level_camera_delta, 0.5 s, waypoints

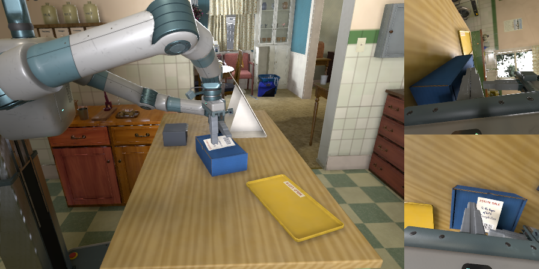R 35 401 893, 3 100 2, -29 -1 96, 0. L 98 430 1000, 25 17 -95, 4 -98 -17, 0. Base. Camera 523, -1 39 92, 100 3 0

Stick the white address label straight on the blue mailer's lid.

R485537551500500500500 L502500502 B500500500
